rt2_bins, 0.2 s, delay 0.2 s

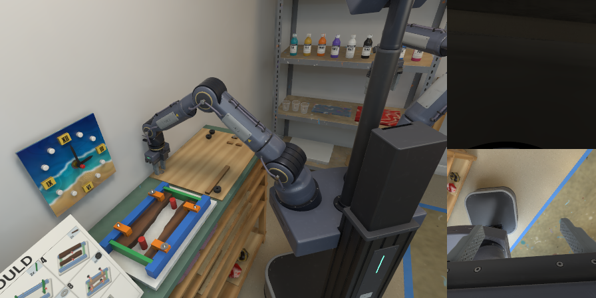R 313 -317 1136, 0 0 -100, 0 -100 0, 110. L 372 656 883, 7 9 -99, 78 -63 0, 33. Base. Camera -591 507 1591, 82 -12 -56, -20 -98 -7

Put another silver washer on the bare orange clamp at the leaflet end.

0 128 128 128 128 128 128 0 128 128 128 128 128 128 255 128 128 128
